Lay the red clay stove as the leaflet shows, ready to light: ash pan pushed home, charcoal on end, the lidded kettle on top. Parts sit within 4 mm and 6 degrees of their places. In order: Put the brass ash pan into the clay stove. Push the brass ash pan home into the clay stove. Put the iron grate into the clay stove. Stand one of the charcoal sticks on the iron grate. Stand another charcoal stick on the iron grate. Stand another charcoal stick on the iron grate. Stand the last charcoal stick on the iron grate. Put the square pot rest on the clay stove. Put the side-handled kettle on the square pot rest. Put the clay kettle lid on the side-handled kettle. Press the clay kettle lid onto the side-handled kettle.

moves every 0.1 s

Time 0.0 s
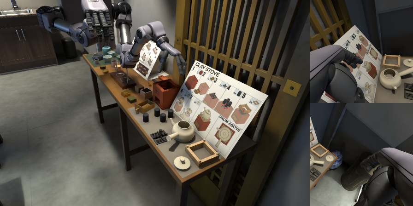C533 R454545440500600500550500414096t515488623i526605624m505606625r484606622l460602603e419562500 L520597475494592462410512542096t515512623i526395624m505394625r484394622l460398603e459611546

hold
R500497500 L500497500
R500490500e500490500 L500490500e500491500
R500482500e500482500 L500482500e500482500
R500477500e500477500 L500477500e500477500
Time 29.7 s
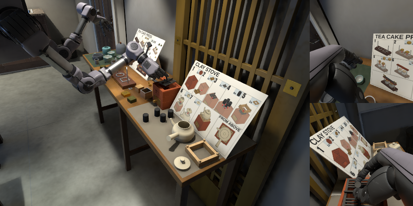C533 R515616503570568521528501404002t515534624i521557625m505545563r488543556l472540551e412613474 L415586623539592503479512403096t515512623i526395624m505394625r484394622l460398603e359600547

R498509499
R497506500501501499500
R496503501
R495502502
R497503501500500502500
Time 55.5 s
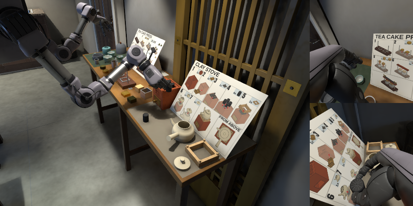C533 R517616480563573527528512405013t515526624i522565626m505545563r488543556l472540551e419617448 L415586623539592503479512403096t515512623i526395624m505394625r484394622l460398603e359600547

R488487546500518500500
R487494548500517500500
R487502545500516500500
R489506541500514500500
R492507531500510500500
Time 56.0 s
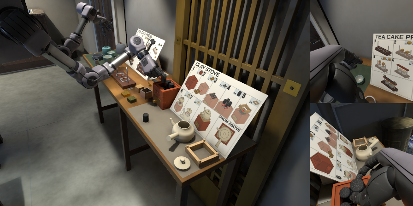C533 R510615502568573509500511401013t515526624i522565626m505545563r488543556l472540551e417608479 L415586623539592503479512403096t515512623i526395624m505394625r484394622l460398603e359600547

R495505519500506500500
R498502508
R499501503
hold
hold
R501509500
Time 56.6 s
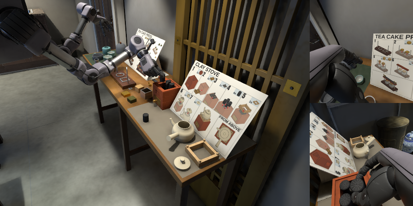C533 R509616505568573506497512401013t515526624i522565626m505545563r488543556l472540551e416606483 L415586623539592503479512403096t515512623i526395624m505394625r484394622l460398603e359600547

R501518500500500501500
R500525500
R500524500
R499520500
R499514500
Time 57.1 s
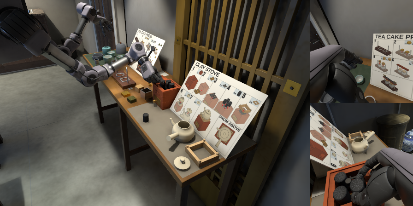C533 R510626505567574506497511401013t515526624i522565626m505545563r488543556l472540551e415607482 L415586623539592503479512403096t515512623i526395624m505394625r484394622l460398603e359600547

R500507500
hold
hold
hold
Rt500506499i499494499
Rt499500500i500499500
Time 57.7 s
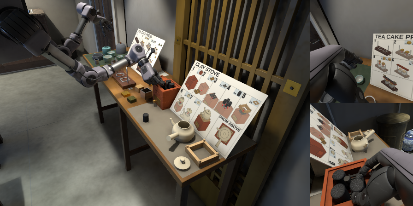C533 R510628505567574506497512401014t515526624i522566626m505545563r488543556l472540551e415608481 L415586623539592503479512403096t515512623i526395624m505394625r484394622l460398603e359600547

Rt500499500i500501500
hold
Rt501499500i500501500
Ri500501500
Rt500495500i500505500m500500501
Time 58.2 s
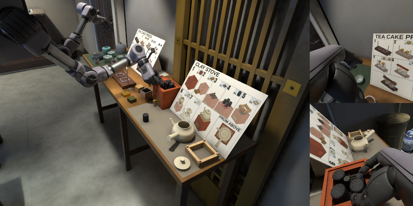C533 R510628505567574506497512401017t515524625i522568626m505545563r488543556l472540551e415608481 L415586623539592503479512403096t515512623i526395624m505394625r484394622l460398603e359600547

Rt500496500m500499505r500498505l500499504
Rm500500506r500499505l500498506
Rm500500506r500500506l500498506
R499495500t500499500i500502500m500500506r500499505l500499504
R496484498t500496500i500504500m500499505r500499504l500500503
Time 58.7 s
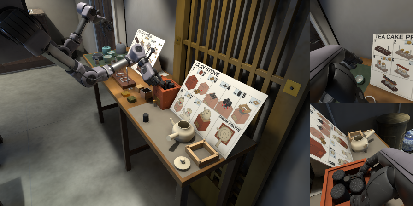C533 R509628505567574506497512401023t515520625i523573626m505544571r489541563l473537557e415608481 L415586623539592503479512403096t515512623i526395624m505394625r484394622l460398603e359600547

R488477492500496500500r500499503
R475476482500491500500
R469487470500487500500
R473502459500484500500
R479515452499483499500
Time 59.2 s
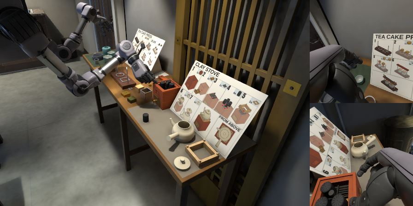C533 R498620494565574519514512402028t515517625i523576626m505543574r489540566l473538559e403618470 L415586623539592503479512403096t515512623i526395624m505394625r484394622l460398603e359600547

R482520451499483499500
R482521452500483500500
R483520453500482500500
R483520453500482500500
R483521451500482500500
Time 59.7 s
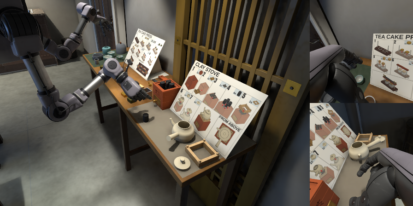C533 R489630469556573538545512411028t515517625i523576626m505543574r489540566l473538559e391625428 L415586623539592503479512403096t515512623i526395624m505394625r484394622l460398603e359600547

R483520453500483500500
R484518456500484500500
R487515466500487500500
R491511476500490500500
R495507486
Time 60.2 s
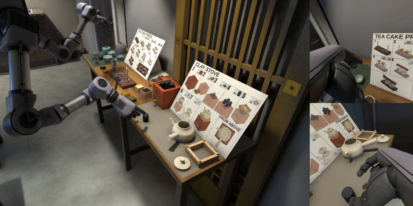C533 R481639450545573551566511426028t515517625i523576626m505543574r489540566l473538559e393601380 L415586623539592503479512403096t515512623i526395624m505394625r484394622l460398603e359600547

R498503494500498501500
hold
hold
hold
R507505506500500499500
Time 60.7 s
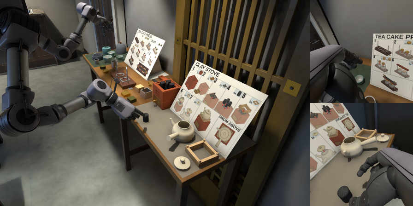C533 R481640448544573552567512427028t515517625i523576626m505543574r489540566l473538559e395597377 L415586623539592503479512403096t515512623i526395624m505394625r484394622l460398603e359600547

R513511513
R517518519
R519521520500499500500
R512519514
R504515505
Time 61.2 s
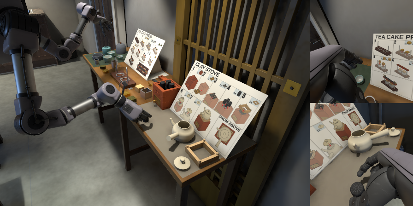C533 R489648457544573553568511428028t515517625i523576626m505543574r489540566l473538559e391612394 L415586623539592503479512403096t515512623i526395624m505394625r484394622l460398603e359600547

R500509500
hold
R500500500
Rt500503500i500497500
Rt500507500i499494500
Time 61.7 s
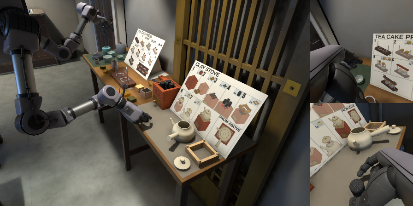C533 R488651457544573552568511428027t515517625i523575626m505543574r489540566l473538559e389613395 L415586623539592503479512403096t515512623i526395624m505394625r484394622l460398603e359600547

Ri499494500
Rt500505500i499494500
Rt500505500i499493500
Ri499493500
Rt500502500
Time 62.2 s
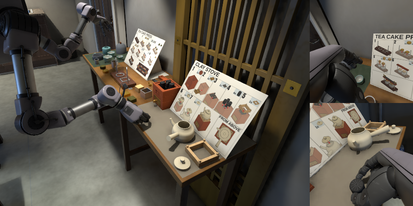C533 R488651457544573552568511428015t515525625i522566626m505543574r489540566l473538559e389613395 L415586623539592503479512403096t515512623i526395624m505394625r484394622l460398603e359600547

Rt500504499i499495498
Rt501509498i499491497m500500498r500500498l500500498
Rt501513497i499489496m500500497r500500497
Rm500500497r500500497l500500497
Rt502513497i499488496m500500497r500500497
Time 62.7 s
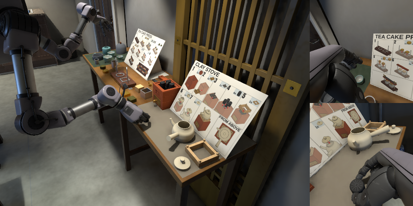C533 R488651457544573553568511428013t514526624i522564626m505543571r489540563l473538557e389613395 L415586623539592503479512403096t515512623i526395624m505394625r484394622l460398603e359600547

Rm500500497r500500497l500500498
Rm500500497r500500497l500500498
hold
R500498500m500500497r500501497l500501498
R502489503500499500500
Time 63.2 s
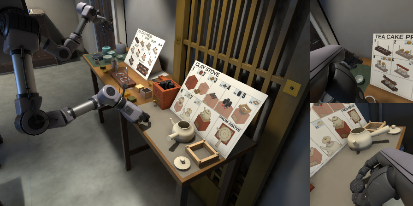C533 R488650457544573552568511428013t514526624i522564626m505543566r488541558l473538554e390613395 L415586623539592503479512403096t515512623i526395624m505394625r484394622l460398603e359600547

R504478507500497500500m500500497r500501498l500501498
R509467515500494500500
R512460522500490500500m500501498r500501499l500501498
R514456526500489500500
R515456527500488500500
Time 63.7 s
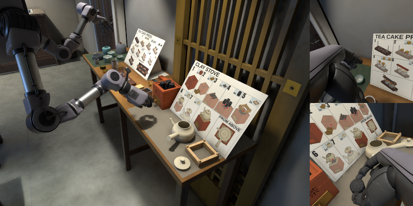C533 R493631467536573558578511438013t514526624i522564626m505544563r488542556l472540551e401610394 L415586623539592503479512403096t515512623i526395624m505394625r484394622l460398603e359600547

R518460530500488500500
R523465532500489500500
R529472536500490500500
R531481536500491500500
R532489535500492500500
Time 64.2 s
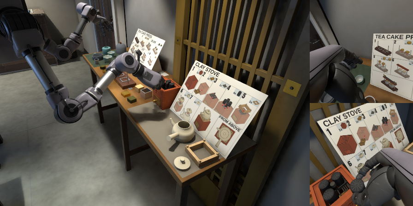C533 R507616485524573564588512454013t514526624i522564626m505544563r488542556l472540551e417612410 L415586623539592503479512403096t515512623i526395624m505394625r484394622l460398603e359600547

R532495533500494499500
R524499525500496499500
R516500516t504513497m500501500r500501499l500501500
R507501506500500500500
R502501502500500500500
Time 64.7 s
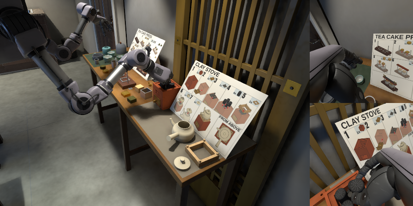C533 R516615495520573565590511459014t515526624i522564626m505545563r488543555l472540551e423614428 L415586623539592503479512403096t515512623i526395624m505394625r484394622l460398603e359600547

R500500500
hold
R500501500
R499509500
R499518500499500500500
R499524500
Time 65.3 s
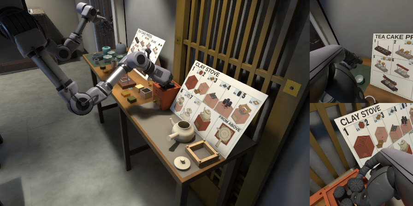C533 R515619495520573565591511459014t515526624i522564626m505545563r488543555l472541551e422615429 L415586623539592503479512403096t515512623i526395624m505394625r484394622l460398603e359600547

R500526500
R500521500
R500514500
R500506499
hold
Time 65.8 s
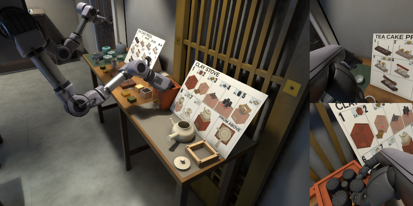C533 R515628495520574565591511459014t515526624i522564626m505545563r488543555l472541551e418617429 L415586623539592503479512403096t515512623i526395624m505394625r484394622l460398603e359600547

R500500500
hold
Rt501510498i499491498
Rt501503499i500497499
Rt500499500i500500499
Ri500501500
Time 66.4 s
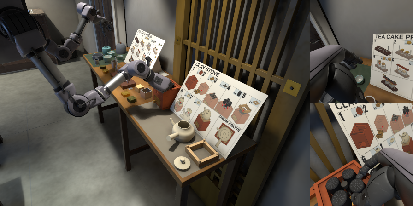C533 R515628495521574565591511459016t515524625i522566625m505545563r488543555l472541551e418617429 L415586623539592503479512403096t515512623i526395624m505394625r484394622l460398603e359600547

Rt500499500
Ri500501500
Rt500497500i500502500
Rt500496500i500505500m500499503r500499503l500499502
Rm500500506r500497506l501498505
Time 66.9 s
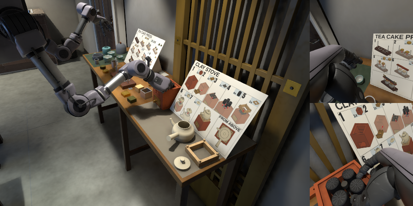C533 R515628495521574565591511459021t515521625i523570626m505545565r488542557l472540552e418617429 L415586623539592503479512403096t515512623i526395624m505394625r484394622l460398603e359600547

Rt500499500m500500506r500497507l501498506
Rm500500506r500499506l500499505
Rm500499505r500500504l500499503
Rm500499504r500500503l500499502
R500495500
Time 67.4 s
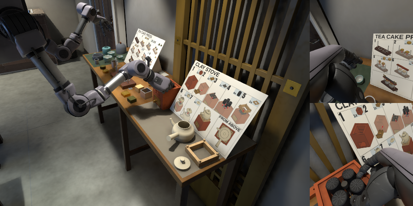C533 R515628495521574564591511459022t515520625i523572626m505544574r489540565l473537559e418617429 L415586623539592503479512403096t515512623i526395624m505394625r484394622l460398603e359600547

R500490500l500500501
R500489500
R500491500
R500495500
hold
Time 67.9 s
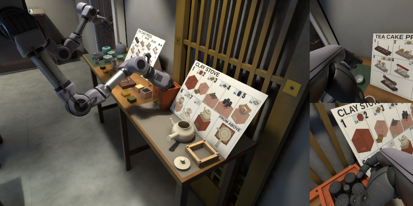C533 R515624495521574564591511459022t515520625i523572626m505544574r489540566l473537559e420616429 L415586623539592503479512403096t515512623i526395624m505394625r484394622l460398603e359600547

hold
Ri500501500
Rt500494501i501510500m500501505r500500501
Rt500475500i502525497m500513524r500500513l500499506
Rt500459494i505548486m500548539r499524541l499507529
Rt501453483i505544483m500572528r494571542l492542544
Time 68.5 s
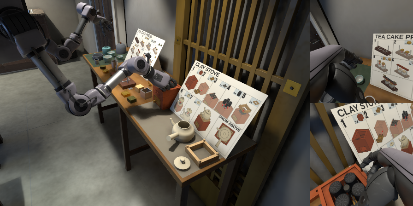C533 R515624495521574565591511459089t515488623i527611618m505574611r488551599l473539581e420616429 L415586623539592503479512403096t515512623i526395624m505394625r484394622l460398603e359600547

Rt501466482i503531482m500568506r492588518l483583517
Ri502514489r495558496l484574493
Ri501506495m500519492r498523491l491541480
Rm500509495r499510494l498511490
Rl499505494
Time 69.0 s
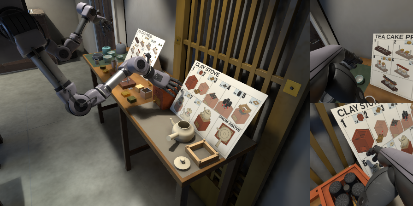C533 R515624495521574564591511459096t516462607i529632604m505632606r481630604l456623585e420616429 L415586623539592503479512403096t515512623i526395624m505394625r484394622l460398603e359600547

R501500496500501501500t499500500i500497503m500497503r500500502l501497504
R504502485498503501500t500504502i499494506m500493507r501493507l502493508
R507504471496505501500t500507505i499491508m500490509r501489509l502490511
R509507458494508501500t500509509i499490509m500489509r501489508l502490509
R511508450493510501500t500511508i499489508m500489508r501489508l501495504
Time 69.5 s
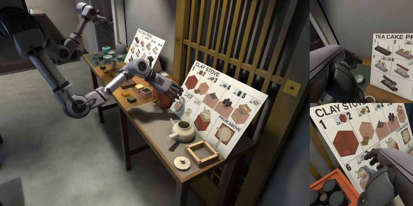C533 R519626481525578558586509450096t515471615i528622614m505620617r483619614l458611597e422613420 L415586623539592503479512403096t515512623i526395624m505394625r484394622l460398603e359600547

R513508446492510502500t500512506i499491506m500495504r500496503l501496503
R513508446492510502500t500503501i499494504m500495503r500496503
R513508447492510502500i500496503m500497502
R512509448492510503500t500498499
R513508448492511503500t500502500
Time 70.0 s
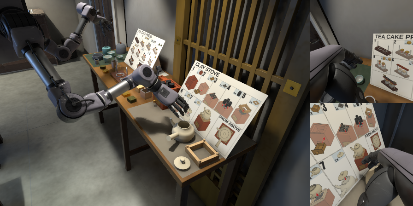C533 R526631452530586541575505434096t515477618i527613620m505614621r483614618l459609599e426602401 L415586623539592503479512403096t515512623i526395624m505394625r484394622l460398603e359600547

R513509447493511503500t500504501
R512509446493511504500
R512508447493510504500
R513508448493511504500
R514509447493511504500
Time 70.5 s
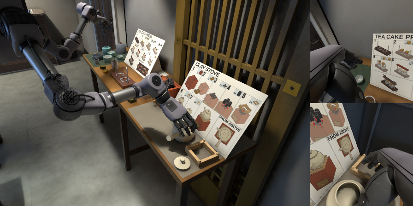C533 R533636424531592524561501421096t515480619i527612621m505614621r483614618l459609599e430591392 L415586623539592503479512403096t515512623i526395624m505394625r484394622l460398603e359600547

R513509447493511505500
R513508447493511505500
R512508451494511504500
R510508458495509504500
R508506469496506503500
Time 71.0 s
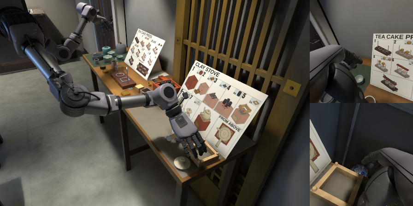C533 R539640398526596510546497411096t515480619i527612621m505614621r483614618l459609599e434589394 L415586623539592503479512403096t515512623i526395624m505394625r484394622l460398603e359600547

R505503481497504502500
R502502492
hold
hold
hold
R506503503
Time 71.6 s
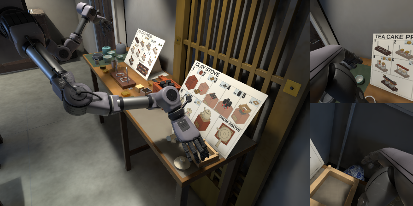C533 R540641394525597507544495410096t515480619i527612621m505614621r483614618l459609599e436589397 L415586623539592503479512403096t515512623i526395624m505394625r484394622l460398603e359600547

R513508506
R521514511500501499500
R525519512499500499500
R520523511
R510524507
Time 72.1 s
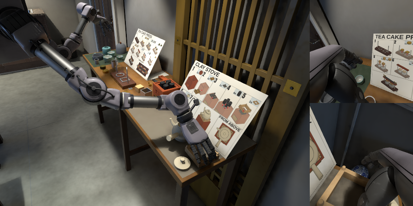C533 R550648399525597507544495410096t515480619i527612621m505614621r483614618l459609599e445593418 L415586623539592504479512403096t515512623i526395624m505394625r484394622l460398603e359600547

R502520502
R500514501
R500507500
hold
hold
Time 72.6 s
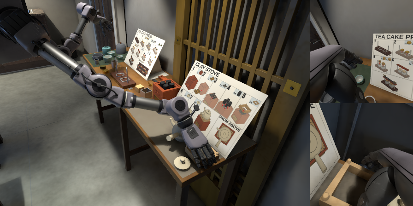C533 R551655400526596507544495410096t515480619i527612621m505614621r483614618l459609599e447592425 L415586623539592503479512403096t515512623i526395624m505394625r484394622l460398603e359600547

Rt500501500i500497501m500498501r500498501l500498501
Rt500504503i499494504m500495503r501495503l501495503
Ri499495503m500495503r501495503l501496503
Rt500504503i500496503m500495503r501495503l501496503
Rt500506502i499495502m500495501r501494501l501496503
Rt500503501i499495502m500494501r501494501l501496502
